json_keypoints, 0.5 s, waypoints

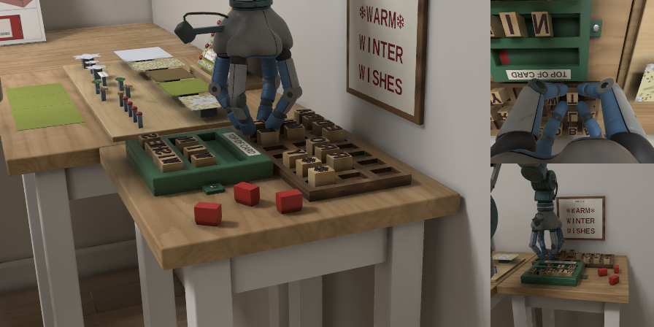R 597 -150 39, 0 0 -100, 77 64 0, 30, tips 0 -24 157, 25 0 157, 0 25 158, -25 0 158. Base. Camera 155 -1108 337, 38 86 -33, 91 -41 -4
{"arm": {"points": [596.4, -149.5, 158.5, 577.6, -166.0, 38.5, 616.3, -133.8, 38.6], "thumb": [0.0, -24.5, 157.2], "index": [24.9, 0.0, 157.3], "middle": [0.0, 24.9, 157.7], "ring": [-24.5, 0.0, 157.7]}, "base": [0.0, 0.0, 0.000]}

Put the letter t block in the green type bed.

{"arm": {"points": [564.3, -147.1, 188.7, 545.7, -163.1, 68.7, 583.0, -131.8, 68.7], "thumb": [0.0, -23.5, 157.1], "index": [24.0, 0.0, 157.7], "middle": [0.0, 23.8, 157.2], "ring": [-24.1, 0.0, 157.6]}, "base": [0.1, 0.0, -0.001]}
